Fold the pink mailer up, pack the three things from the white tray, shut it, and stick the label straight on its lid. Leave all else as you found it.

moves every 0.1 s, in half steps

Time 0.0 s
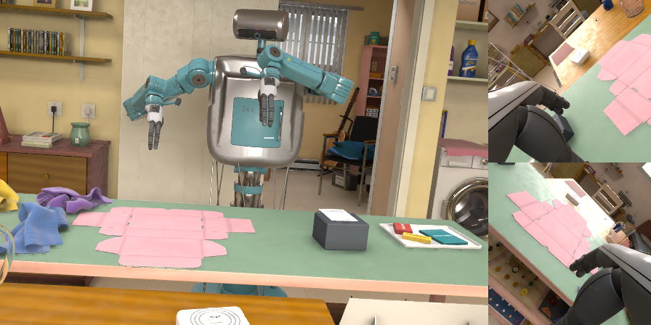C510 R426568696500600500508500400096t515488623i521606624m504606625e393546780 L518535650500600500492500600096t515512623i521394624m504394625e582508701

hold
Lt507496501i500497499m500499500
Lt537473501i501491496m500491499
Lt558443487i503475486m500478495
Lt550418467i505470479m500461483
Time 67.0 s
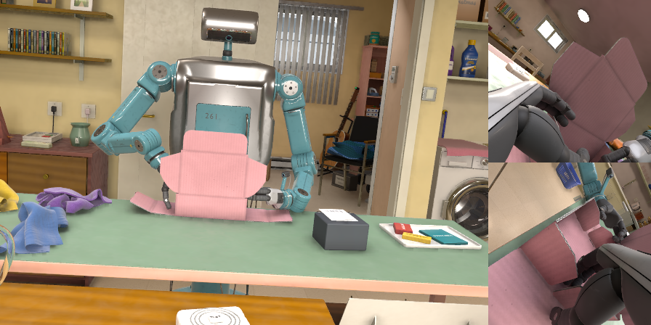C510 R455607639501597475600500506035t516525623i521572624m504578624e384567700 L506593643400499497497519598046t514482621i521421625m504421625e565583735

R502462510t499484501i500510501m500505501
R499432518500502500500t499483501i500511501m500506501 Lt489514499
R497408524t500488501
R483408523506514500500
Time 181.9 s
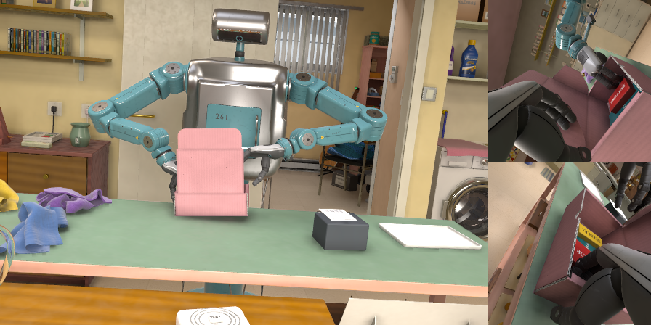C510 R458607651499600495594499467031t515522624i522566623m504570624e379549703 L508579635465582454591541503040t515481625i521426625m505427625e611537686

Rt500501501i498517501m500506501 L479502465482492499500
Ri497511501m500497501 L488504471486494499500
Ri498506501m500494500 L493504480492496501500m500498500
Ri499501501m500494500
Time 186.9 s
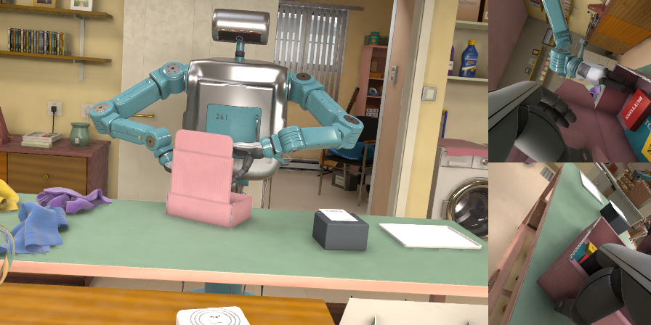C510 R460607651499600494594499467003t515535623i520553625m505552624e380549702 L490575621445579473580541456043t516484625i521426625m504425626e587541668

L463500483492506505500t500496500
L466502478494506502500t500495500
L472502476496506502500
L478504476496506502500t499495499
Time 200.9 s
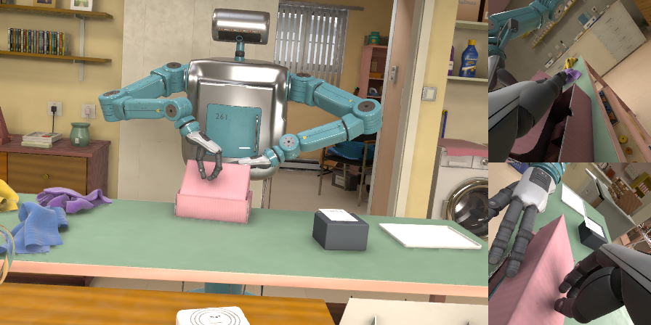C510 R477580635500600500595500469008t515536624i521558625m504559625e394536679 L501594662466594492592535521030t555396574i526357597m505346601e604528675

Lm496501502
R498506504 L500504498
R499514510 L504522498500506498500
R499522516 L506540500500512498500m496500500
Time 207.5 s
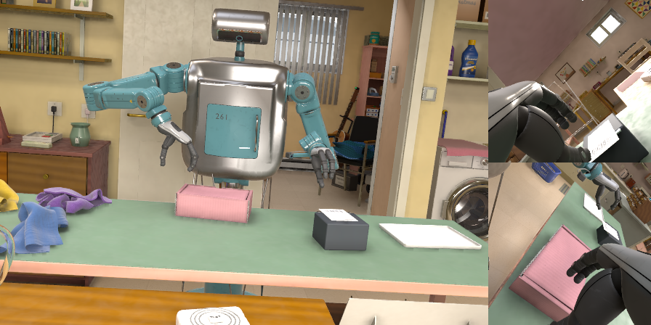C510 R452576647495600501598505483076t515501624i521592625m504592625e376530694 L566574628511574434488567573040t515481624i521426625m504426625e585579741

Le549478486
Le557472482
L500502498498500500500t500497500i500502500m500502500e549474482
L505520486488498499500t500492500i500508500m500508500e510492501
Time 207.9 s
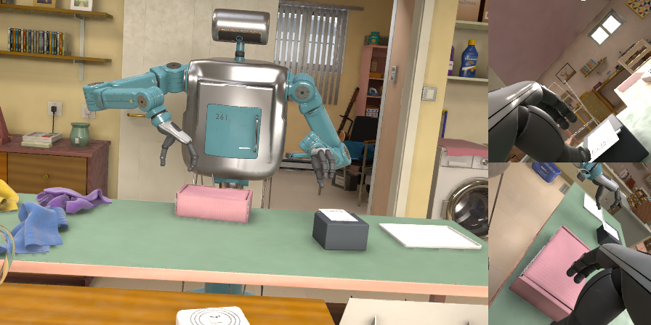C510 R452576647495600501598505483076t515501624i521592625m504592625e376530694 L566574627511573433488568572038t515479624i521427625m504427625e595574738

L510544473478498498500t500488500i500512500m500512500e461518521
L510558469472500496500t500493499i500504499m500502499e432534527
L510558469469500494500t500499500i500502500m500501500e407542523
L509556465471500494500t500497500i500503500m500503500e386542508
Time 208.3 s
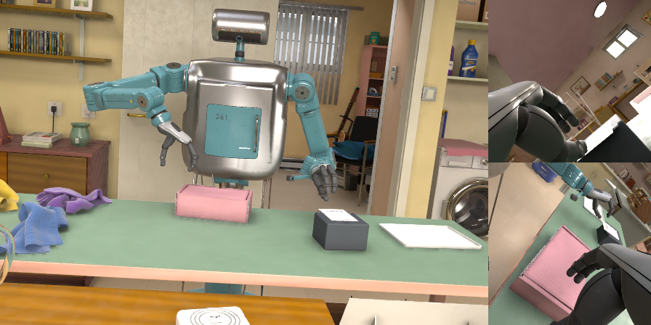C510 R452576647495600501598505483076t515501624i521592625m504592625e376530694 L569585620514558420490581557023t515472624i521434625m504433625e583580742

L507552459478500496500t501491497i499508498m500505499e412530482
L507542455486500497500t500501500i500501500m500501500
L507520455t499500500i500501500m500501500
L507506463496500498500t501491498i500506499m500503499
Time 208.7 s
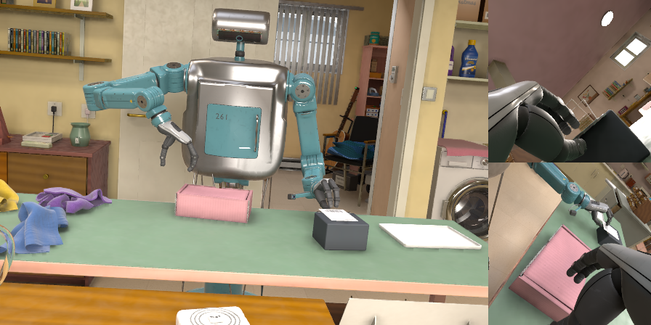C510 R452576647495600501598505483076t515501624i521592625m504592625e376530694 L570592611514550415491586550016t515469624i521439625m504436625e573584736

Lt500500501i500500501m500502501
Lt501495499i500503499m500502500
L500498500t499505502i500496501m500500501
hold
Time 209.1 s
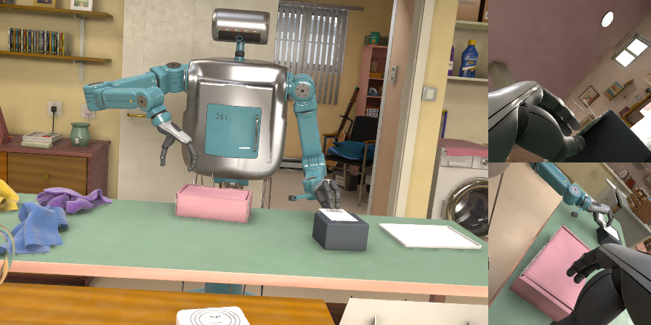C510 R452576647495600501598505483076t515501624i521592625m504592625e376530694 L571592610515550415492587549011t515466624i521440625m504439625e574584734

hold
hold
Lt500495500i500504500m500504500
Lt500494500i500505500m500505500
Lt500494500i500505500m500506500
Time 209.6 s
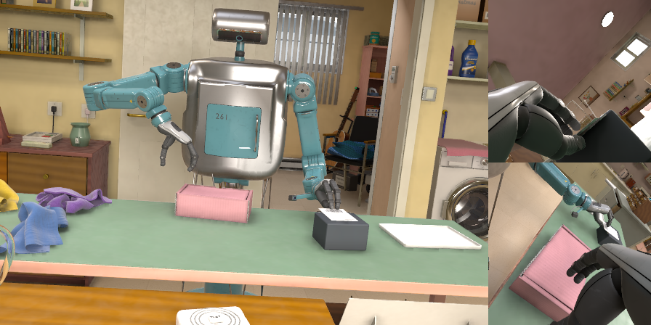C510 R452576647495600501598505483076t515501624i521592625m504592625e376530694 L571591610515550415492587549006t515463625i521442625m504442626e574584734

Lt500494500i500505500m500506500
Lt500495500i500505500m500506500
Lt500495500i500506500m500503500
Lt500495498i500503499m500502499
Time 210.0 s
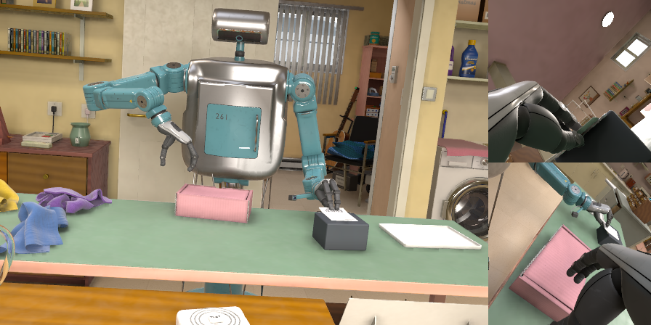C510 R452576647495600501598505483076t515501624i521592625m504592625e376530694 L571591610515550414492587549000t515461626i521446627m504446627e574584734

Lt501489496i499505497m500503497
Lt502485494i499508495m500505496
Lt502487495
hold
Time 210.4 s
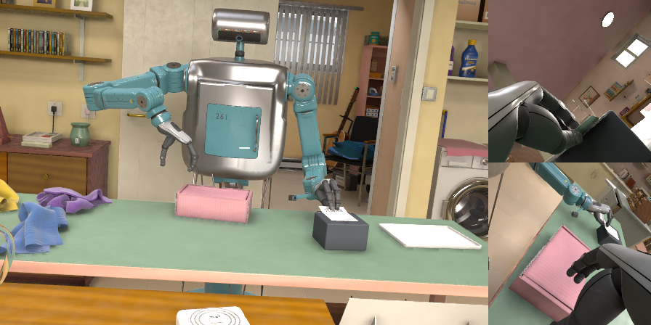C510 R452576647495600501598505483076t515501624i521592625m504592625e376530694 L571591610515550414492587549000t515457624i521445625m503445625e574584734

Lt501490496
Lm501506498
hold
L498498504
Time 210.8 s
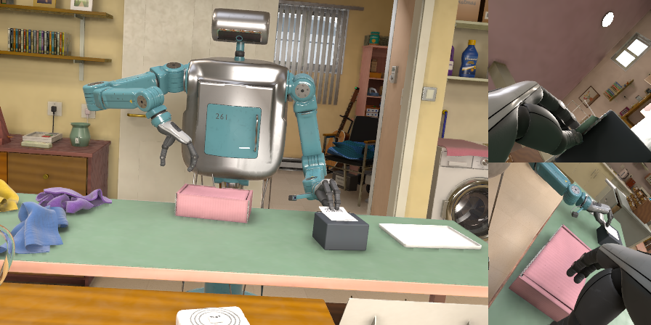C510 R452576647495600501598505483076t515501624i521592625m504592625e376530694 L571591610515550414492587549000t515458624i521446625m504445625e574584734

L497486512
L495470520
L496452526e490500527
L497436518e523494514
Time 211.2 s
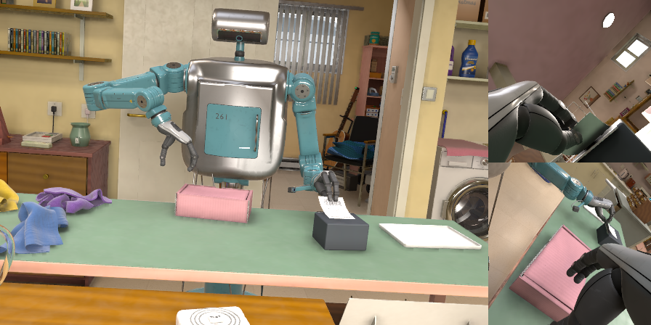C510 R452576647495600501598505483076t515501624i521592625m504592625e376530694 L570584614515550415492587549000t515457624i521446625m504447625e571584737

L501420510e562484497
L493414509500506500500e581474488
L475428516500518500500
L458450523498530500500
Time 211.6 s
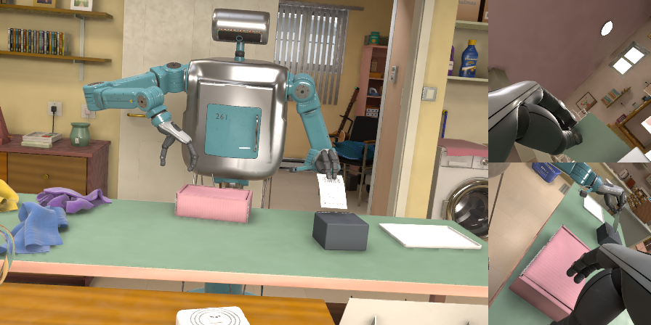C510 R452575647495600501598505483076t515501624i521592625m504592625e376530694 L566568616508550414496587550000t515457624i521446625m504447625e586579737

L450476528498538500500
L448492528498540500500
L450500526498540500500
L450500526498540502500
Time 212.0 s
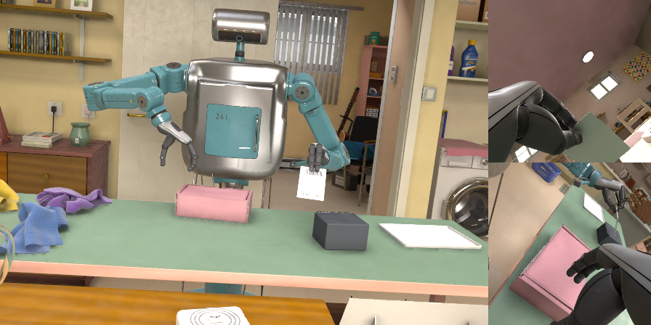C510 R452576647495600501598505483076t515501624i521592625m504592625e376530694 L554566622483549414510587548000t515457624i521446625m504447625e595574739

L450500526498540500500
L448500524498540500500
L448500524498542502500
L448500524498542502500
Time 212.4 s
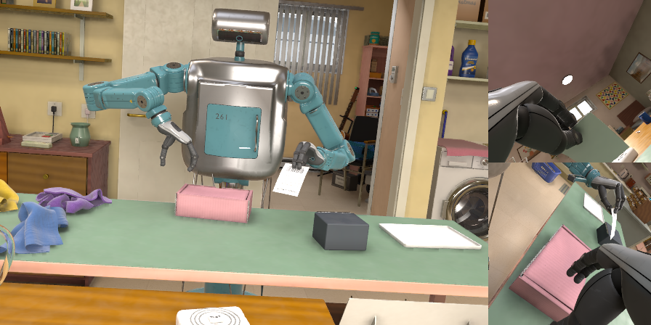C510 R452576647495600501598505483076t515501624i521592625m504592625e376530694 L543566628459547422522588542000t515457624i521446625m504447625e599571739

L448500524498540502500
L448500524498540500500
L447500522498540500500
L447500522500540502500e507496463
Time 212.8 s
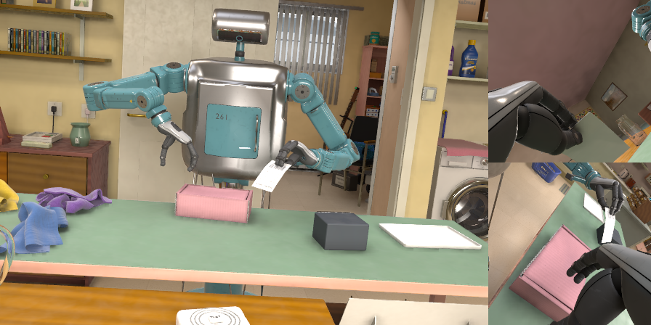C510 R452576647495600501598505483076t515501624i521592625m504592625e376530694 L531566633438546436532589533000t515457624i521446625m504447625e602570734

L447500522500540502500e503500462
L445498522498540502500
L445498522498540502500
L445502520500540502500
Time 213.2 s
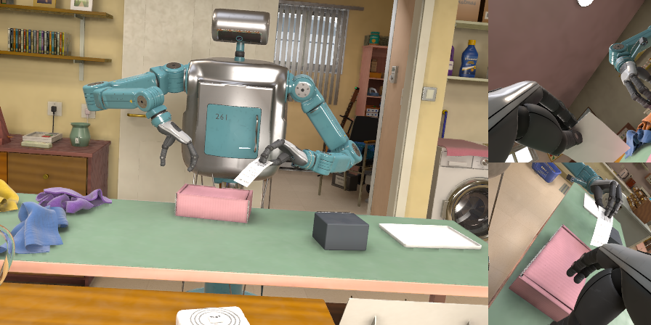C510 R452576647495600501598505483076t515501624i521592625m504592625e376530694 L519566639422545456539590522000t515457624i521446625m504447625e602570725

L445506516500540500500
L445508510500540502500
L444512504500540502500
L442518498500540502500
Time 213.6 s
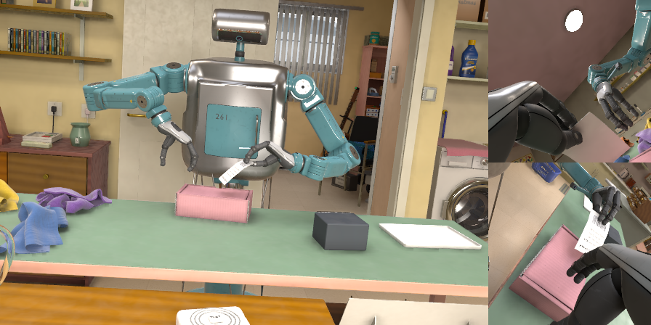C510 R452576647495600501598505483076t515501624i521592625m504592625e376530694 L507569641412544480542590510000t515457624i521446625m504447625e597571712

L441520494498540502500
L441522494500540502500
L443522494500538500500
L451518494500532500500
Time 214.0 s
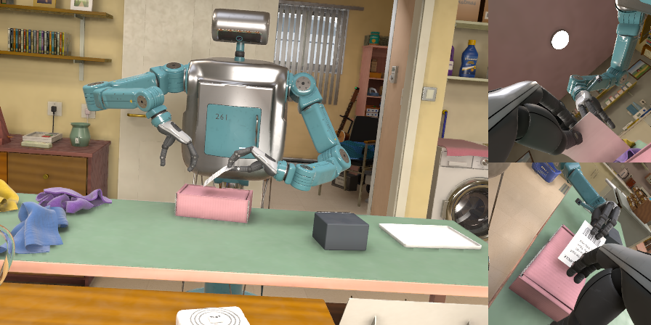C510 R452576647495600501598505483076t515501624i521592625m504592625e376530694 L495573641410542505542591497000t515457624i521446625m504447625e585571696

L472510496500518500500
hold
hold
hold
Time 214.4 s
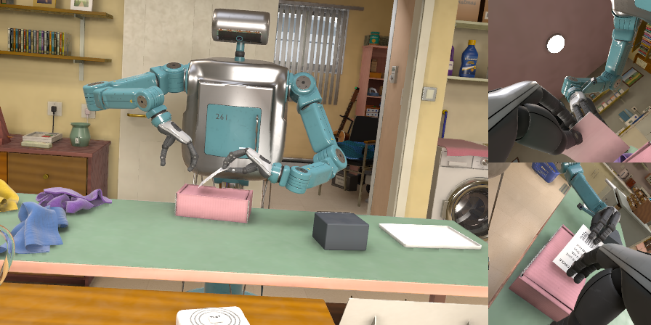C510 R452575647495600501598505483076t515501624i521592625m504592625e376530694 L492574641410542510542591495000t515457624i521446625m504447625e581571692

L498514498
L496528494
L502536496
L510536497
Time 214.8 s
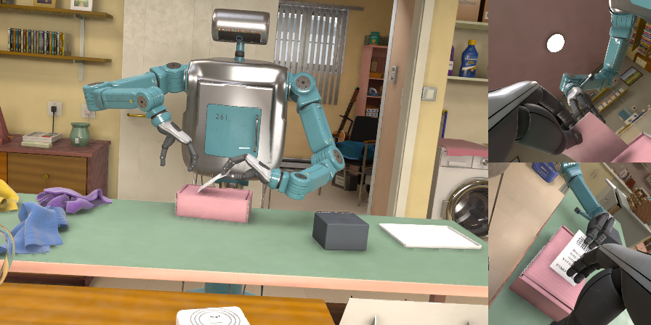C510 R452576647495600501598505483076t515501624i521592625m504592625e376530694 L492579640410542510542591496000t515457624i521446625m504447625e579572692

L516536499
L516534499
L514528499
L510520497
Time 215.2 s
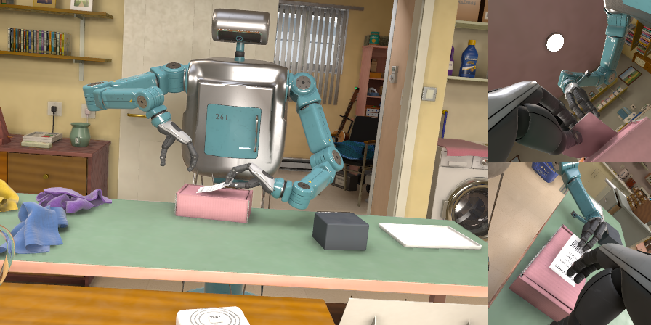C510 R452576647495600501598505483076t515501624i521592625m504592625e376530694 L496586640410542510542591496000t515457624i521446625m504447625e578572692

L506510498
L502502500
hold
hold
hold
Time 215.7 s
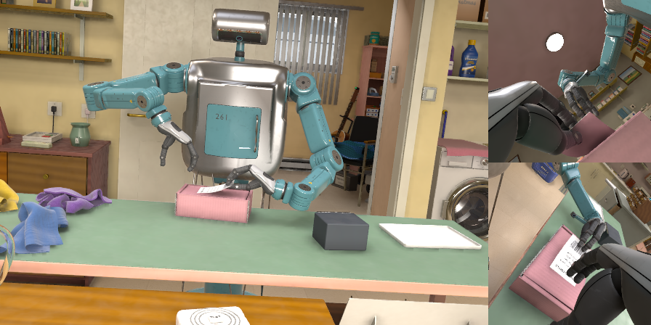C510 R452576647495600501598505483076t515501624i521592625m504592625e376530694 L496586640410542510542591496000t515457624i521446625m504447625e578572692

R518510497500498500500
R538520495
R560532492500498500500e538516465
R570538491500498500500
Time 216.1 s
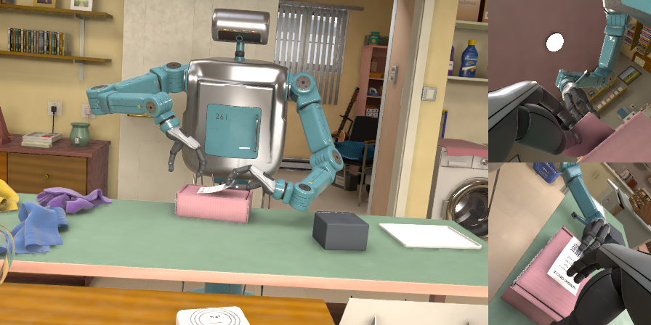C510 R461580646495600501599505484076t515501624i521592625m504592625e381533690 L496586640410542510542591496000t515457624i521446625m504447625e578572692

R562542492
R546546495500498500500
R524542496
R508536497
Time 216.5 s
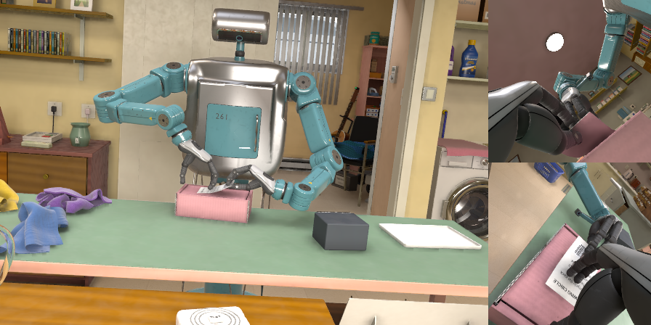C510 R469589645495600501599506486076t515501624i521592625m504592625e388538685 L496586640410542510542591496000t515457624i521446625m504447625e578572692

R500522500
R498510500
hold
hold
Rm500502501 Lt500495499i500504499m500503499
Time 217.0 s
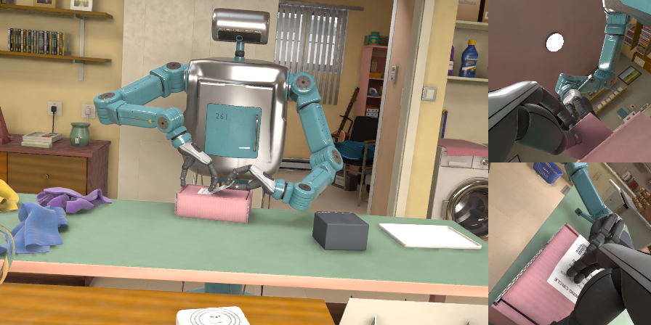C510 R469590645496600500599504486076t515501624i521592625m504591625e388539685 L496586640410542510542591495000t515457624i521447625m504446625e578572692

Lt499500500i500501500m500501500
Lt500501500i500499500m500499500
Lt500502500i500498500m500498500
Rm500503501 Lt500502500i500497500m500497500
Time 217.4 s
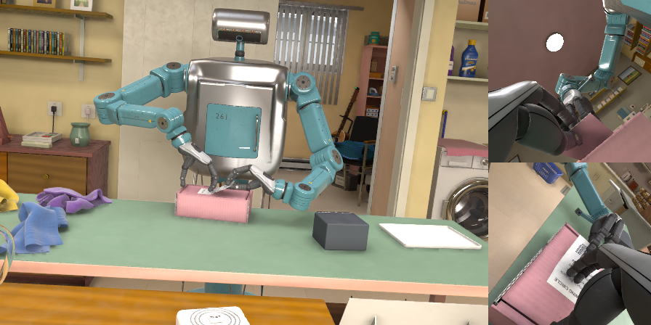C510 R469590645496600500599504486076t515501624i521592625m504591625e388539685 L496586640410542510542591496000t515459624i521446625m504445626e578572692

Lt500503500i500497500m500497500
Lt500511500i500491500m500491500
Ri499501500m500504501 Lt501513500
Lt501512500
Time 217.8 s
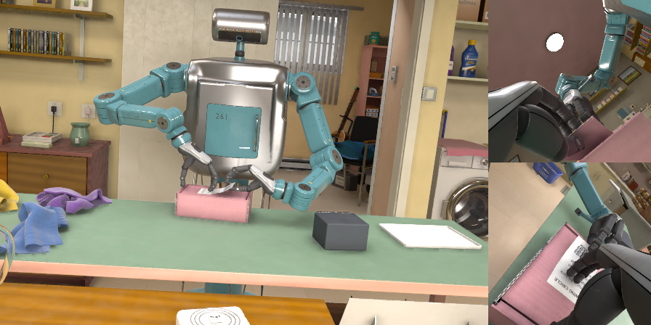C510 R469590644496600500599504486076t515501624i521592625m504591625e388539685 L496586640410542510542591496015t515468624i521438625m504438626e578572692

Lt501509500
hold
Ri501500500 Lt501502500
Lt501500500
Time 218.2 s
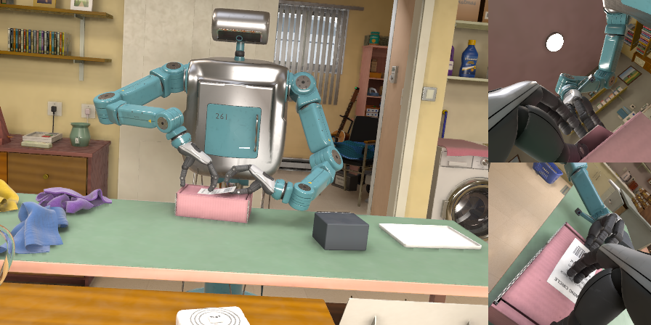C510 R469590644496600500599504486076t515501624i521593625m504592625e388539685 L496586640410542510542591496025t515476624i521436625m504436626e578572692

Rm499505501 Lt501499500
Rm499505502 Lt501498500
L502498500t501497500
Lt501496500
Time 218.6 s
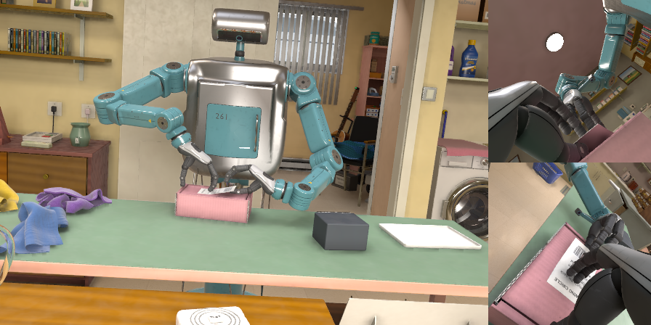C510 R469590645496600500599504486076t515501624i521593625m504591625e388539685 L496586640410542510542591495024t515474624i521436625m504436626e578572692

L500498498
Lt501497500
Rm499506501
Lt500498500
